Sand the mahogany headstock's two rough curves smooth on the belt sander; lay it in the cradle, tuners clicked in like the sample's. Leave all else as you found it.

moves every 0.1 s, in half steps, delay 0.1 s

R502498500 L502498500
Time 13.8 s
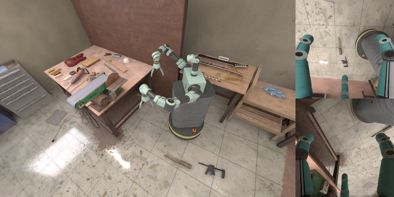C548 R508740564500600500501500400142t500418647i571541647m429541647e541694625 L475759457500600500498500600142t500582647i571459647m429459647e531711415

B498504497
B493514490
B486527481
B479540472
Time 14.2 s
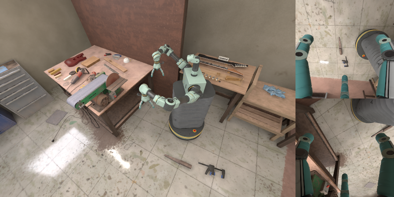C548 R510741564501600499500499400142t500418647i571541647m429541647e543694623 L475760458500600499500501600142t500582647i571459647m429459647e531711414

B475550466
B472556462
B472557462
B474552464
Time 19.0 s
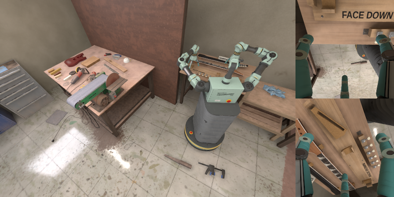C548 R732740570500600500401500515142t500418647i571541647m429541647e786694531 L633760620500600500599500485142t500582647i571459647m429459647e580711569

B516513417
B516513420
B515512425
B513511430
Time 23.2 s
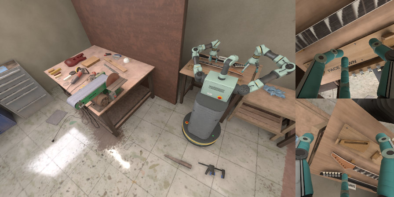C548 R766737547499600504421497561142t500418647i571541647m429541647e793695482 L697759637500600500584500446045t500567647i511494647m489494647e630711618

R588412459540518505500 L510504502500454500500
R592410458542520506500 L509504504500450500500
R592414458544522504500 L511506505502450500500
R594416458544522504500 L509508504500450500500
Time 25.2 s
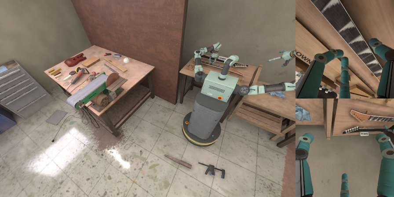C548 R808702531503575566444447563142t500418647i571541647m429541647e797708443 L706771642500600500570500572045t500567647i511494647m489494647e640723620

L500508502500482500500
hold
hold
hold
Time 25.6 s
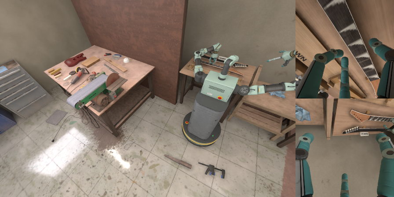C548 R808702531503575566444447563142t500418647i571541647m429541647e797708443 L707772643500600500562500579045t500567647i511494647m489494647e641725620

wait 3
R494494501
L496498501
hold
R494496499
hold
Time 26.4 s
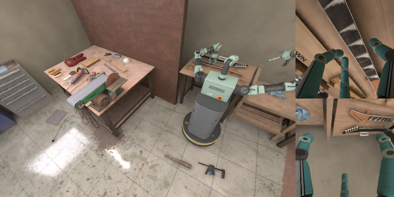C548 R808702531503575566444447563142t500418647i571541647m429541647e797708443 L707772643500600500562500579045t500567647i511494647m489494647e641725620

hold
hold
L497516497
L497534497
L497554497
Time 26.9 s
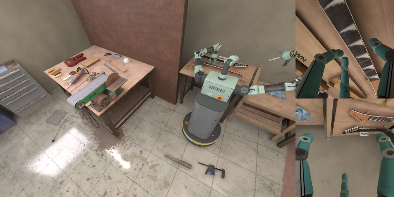C548 R808702531503575566444447563142t500418647i571541647m429541647e797708443 L707773643500600500562500579045t500567647i511494647m489494647e641726620

L497560497
L496552499
L498540500
L501526502
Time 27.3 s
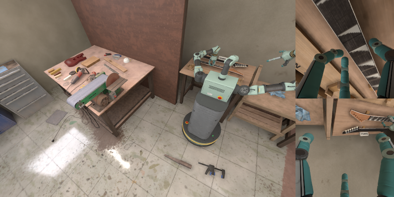C548 R808702531503575566444447563142t500418647i571541647m429541647e797708443 L707783642500600500562500579045t500567647i511494647m489494647e640731621

L503516505
L503508505
hold
hold
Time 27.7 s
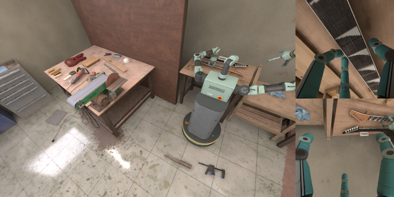C548 R808702531503575566444447563142t500418647i571541647m429541647e797708443 L707786643500600500562500579045t500567647i511494647m489494647e641734621

hold
Lt500488500
Lt500464500
Lt500462500
L496498499500498500500t500462496
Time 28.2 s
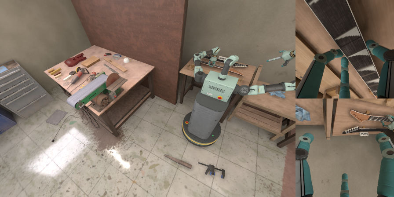C548 R808702531503575566444447563142t500418647i571541647m429541647e797708443 L708786643500600500562500579037t500555648i510494647m490494647e641734621

Lt500458490i500507498m501506498
Lt500454484i499514497m501513497
Lt500455482i499524494m502522494
Lt500455481i496528492m504528492
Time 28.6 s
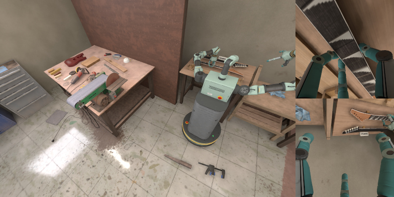C548 R808702531503575566444447563142t500418647i571541647m429541647e797708443 L708785644500600500561500579038t500542649i511483648m489484648e641734621

Lt500455480i491530489m508530489
Li487532486m512531486
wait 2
L498486500
L498470500
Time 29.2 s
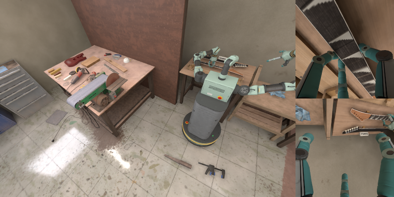C548 R808702531503575566444447563142t500418647i571541647m429541647e797708443 L707786643500600500561500579037t500542649i510484648m490485648e641734621

L497446497502500499500
L497422495505500497500
L493398488508500494500
L490384481511500490500
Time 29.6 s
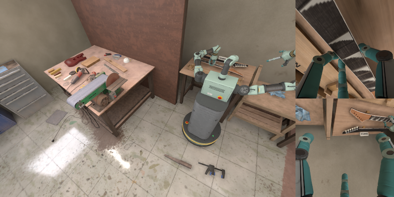C548 R808702531503575566444447563142t500418647i571541647m429541647e797708443 L707778643500600501561499579037t500542649i509484648m489485648e641730621

L484372472516500485500
L482364463521498482500
L479360458525498479500
L478358456528498478500e456442488
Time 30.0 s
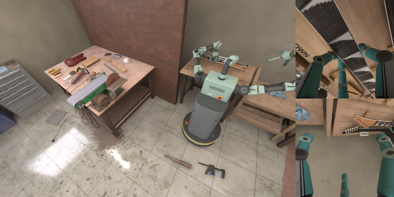C548 R808702531503575566444447563142t500418647i571541647m429541647e797708443 L706759639507599510561488579037t500542649i509484648m489485648e635720620

L478358456528498478500
L478358456528498478500
L478358456528498478500
L478358456528498478500
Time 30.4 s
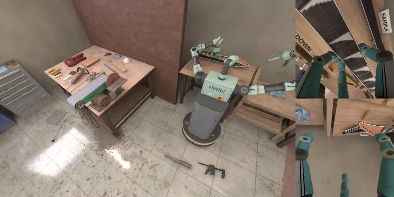C548 R808702531503575566444447563142t500418647i571541647m429541647e797708443 L703737633518595526557468576037t500542649i509484648m489485648e628710617

L478358454528500478500
L478362456527498480500
L479372458525498481500
L482386465523498483500
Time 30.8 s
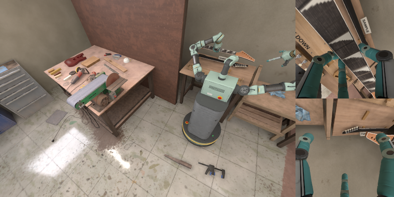C548 R808702531503575566444447563142t500418647i571541647m429541647e797708443 L700715626529587540552451570037t500542649i509484648m489485648e623699613

L484410472518500486500
L489434479513500489500
L491460488
hold
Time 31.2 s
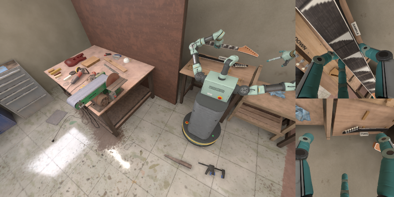C548 R808702531503575566444447563142t500418647i571541647m429541647e797708443 L698701622534581548548441565037t500542649i509484648m489485648e620691608

hold
L497494497500500498500
hold
hold
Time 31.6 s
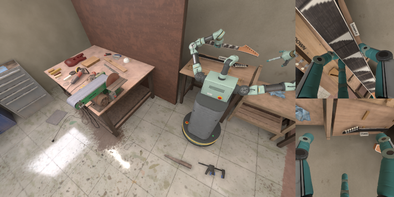C548 R808702531503575566444447563142t500418647i571541647m429541647e797708443 L698700622535580549547440565037t500542649i509484648m489485648e620689607

B499501498
B495503493
B489506484
B482509475
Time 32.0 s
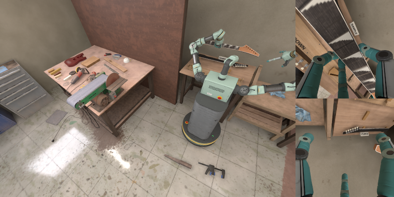C548 R807703529504575566445447564142t500418647i571541647m429541647e796708442 L699700621536580548548440564037t500542649i509484648m489485648e620690607

B476513466
B470517459
B465520451
B460523443
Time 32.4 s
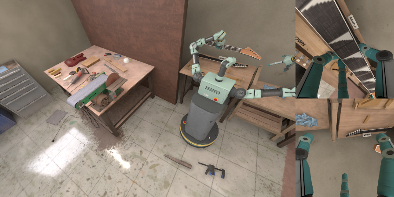C548 R799702509510575565451447569142t500418647i571541647m429541647e782708426 L701699612540580545554440559037t500542649i509484648m489485648e620689606

B456526436
B452528431
B448531426
B445533421
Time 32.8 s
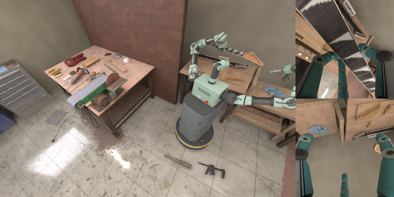C548 R781702476522575562465447577142t500418647i571541647m429541647e750708399 L703700595548580536564440548037t500542649i509484648m489485648e623690605

B443535417
B442536414
L497496503 B440537413
B439538412
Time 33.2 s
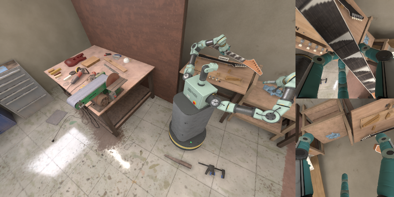C548 R748702440536575555484447583142t500418647i571541647m429541647e702708373 L700699574555580524573440532037t500542649i509484648m489485648e625690602

B439538412
B440537412
B441536413
B443535416
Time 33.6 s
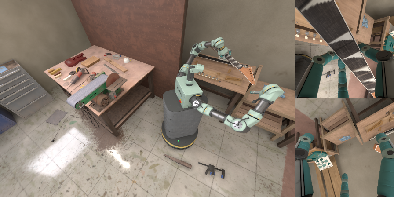C548 R705702411549575545505447584142t500418647i571541647m429541647e644708358 L693699553559580510579440513037t500542649i509484648m489485648e626690599

B445534420
B448532425
B451529429
B455526435
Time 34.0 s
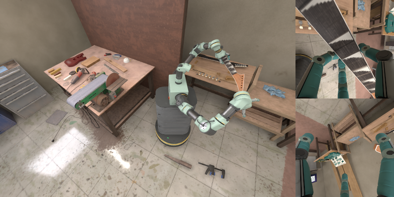C548 R663702395557575533523447581142t500418647i571541647m429541647e589708357 L682700536560580496580440495037t500542649i509484648m489485648e627690595

B459523441
B464521449
B469518456
B475514465
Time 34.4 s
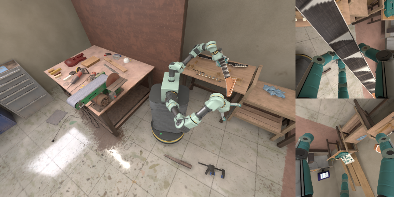C548 R630702389562575523536447576142t500418647i571541647m429541647e549708364 L671699526559580487578440482037t500542649i509484648m489485648e627690592

B481510473
B487507481
B493504490
B497500498
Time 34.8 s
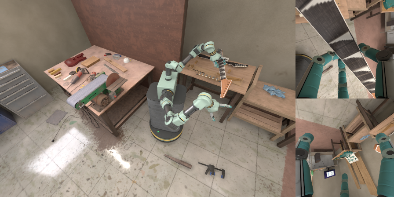C548 R615702389564575518542447574142t500418647i571541647m429541647e530708370 L666700522558580482576440476037t500542649i509484648m489485648e627690591

B496497505
B492494509
B487492514
B483488518
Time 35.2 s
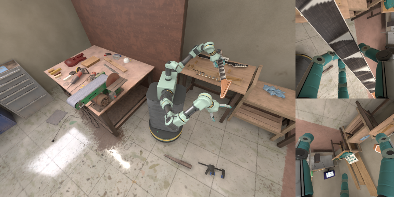C548 R616703389563575519541447574142t500418647i571541647m429541647e529708370 L665700523558580483577440478037t500542649i509484648m489485648e624690592

B478485522
B474482527
B471480531
B468477535
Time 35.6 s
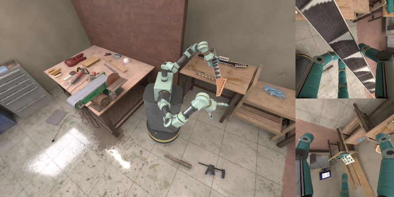C548 R612702392562575524535447577142t500418647i571541647m429541647e527708367 L652700529559580487578440483037t500542649i509484648m489485648e610689594

B464474539
B460471543
B457469547
B454467550
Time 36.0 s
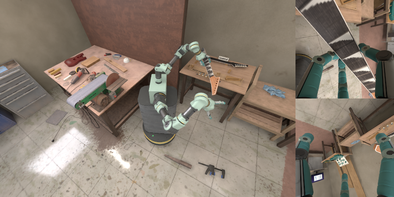C548 R608702396558575530527447580142t500418647i571541647m429541647e527708362 L632700536560580494580440492037t500542649i509484648m489485648e584690596

B451464553
B448462556
B446460558
B444458561
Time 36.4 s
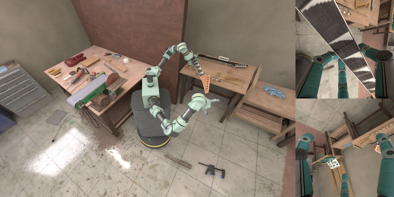C548 R601702400553575539514447584142t500418647i571541647m429541647e526708354 L604700542560580503580440504037t500542649i509484648m489485648e548690595

B442456563
B441455565
B439454567
B438453568
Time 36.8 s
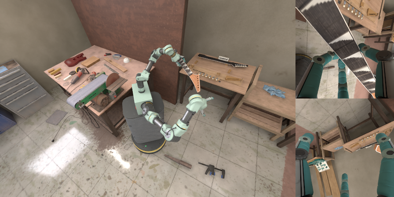C548 R591702404544575549497447585142t500418647i571541647m429541647e527708343 L565700544558580515577440520037t500542649i509484648m489485648e495690582

B437453569
B437452570
B436452570
B436451571
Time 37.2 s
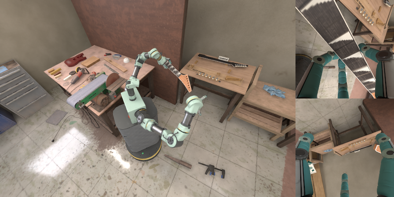C548 R582702405535575556482447583142t500418647i571541647m429541647e529708336 L533699539555580525573440533037t500542649i509484648m489485648e462690567

B438447573
B440446574
B437452569
B437457567
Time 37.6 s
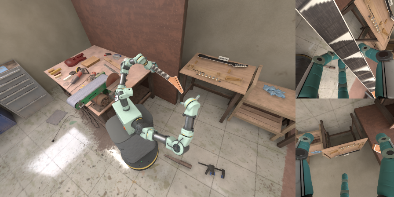C548 R570700404524575562465447577142t500418647i571541647m429541647e534707325 L494699525550579536564439547037t500542649i509484648m489485648e419690541

B439458565
B442457564
B443457562
B445459560
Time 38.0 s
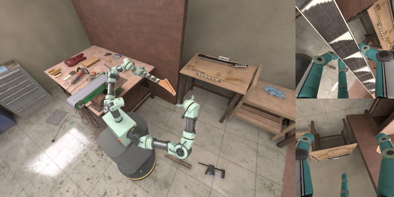C548 R564703404511575565453447570142t500418647i571541647m429541647e540708319 L468700508541580544555440558037t500542649i509484648m489485648e390690508

B447462558
B449464555
B452465552
B455467548
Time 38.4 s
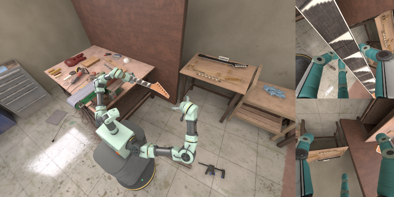C548 R554702400501575566442447561142t500418647i571541647m429541647e547708313 L442699488534580550545440566037t500542649i509484648m490485648e367690474

B458469545
B461472542
B465475538
B469478534
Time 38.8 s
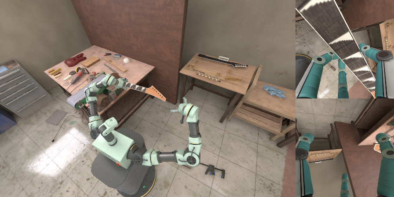C548 R550702397492575566434447553142t500418647i571541647m429541647e552708309 L428700469527580554536440571037t500542649i509484648m489485648e353690446

B473481530
B476483526
B480486521
B484489516
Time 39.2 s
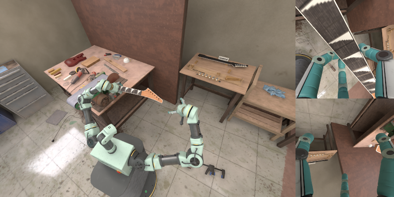C548 R546702395487575565430447548142t500418647i571541647m429541647e556708308 L418700457523580556530440574037t500542649i509484648m490485648e346690426

B489493512
B493495507
hold
hold
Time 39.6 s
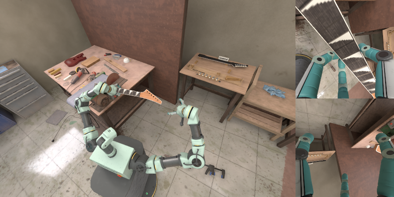C548 R545702393485575564429447546142t500418647i571541647m429541647e558708307 L415699452521580557528440575037t500542649i509484648m490485648e344690417

hold
hold
hold
hold
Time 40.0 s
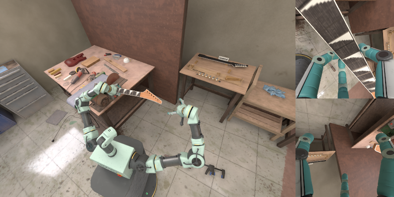C548 R545702394485575564429447546142t500418647i571541647m429541647e558708307 L416700453521580556528440575037t500542649i509484648m489485648e344690417

hold
hold
hold
B500500502
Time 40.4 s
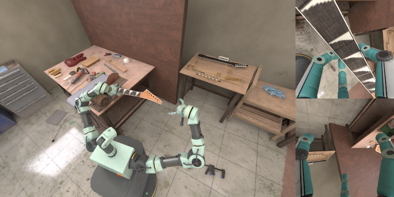C548 R545702393485575564429447546142t500418647i571541647m429541647e558708306 L416700452521580557528440575037t500542649i509484648m489485648e344690417

B501501509
B501502518
B502502527
B503503536
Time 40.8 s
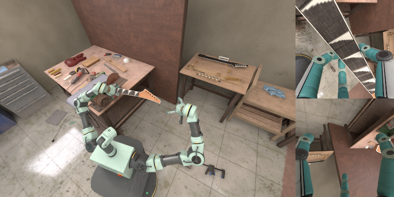C548 R543702398483575564427447543142t500418647i571541647m429541647e558708310 L411699452519580557526440576037t500542649i509484648m490485648e341690415

B504504545
B504505553
B504506560
B504506566
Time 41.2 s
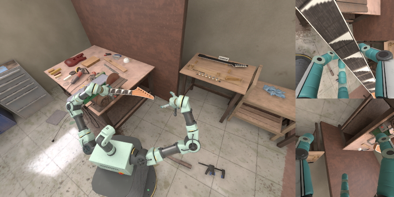C548 R530702416475575561422447534142t500418647i571541647m429541647e557708329 L392700452511580559515440578037t500542649i509484648m490485648e329690407

B505507572
B505507577
B506508582
B506508585
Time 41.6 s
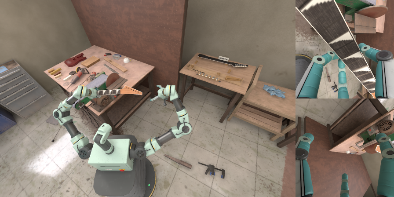C548 R505702439463575554417447517142t500418647i571541647m429541647e550708359 L363700447499580560499440580037t500542649i509484648m490485648e311690390

B506508587
B506508588
B506508588
B506508587
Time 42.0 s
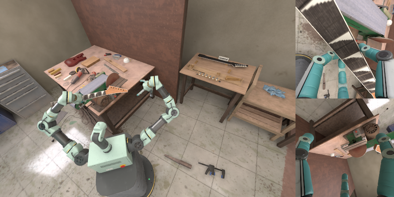C548 R470702460451575544415447496142t500418647i571541647m429541647e534708393 L330700433484580558479440577037t500542649i509484648m490485648e294690365

B505508585
B506508582
B506508578
B505507574
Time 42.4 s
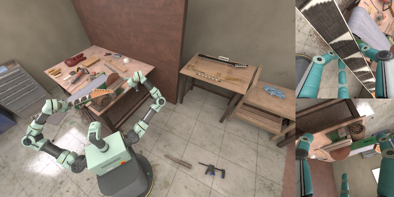C548 R432702471442575531419447476142t500418647i571541647m429541647e510708422 L303700411471580553462440570037t500542649i509484648m490485648e283690337

B504506568
B504506562
B504505555
L503494497 B504504547
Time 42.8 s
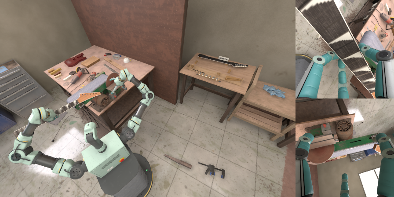C548 R401702474437575519425447461142t500418647i571541647m429541647e485708440 L285700390461580546449440561037t500542649i509484648m490485648e280690313

B503503538
B502503529
B501502521
B501501512
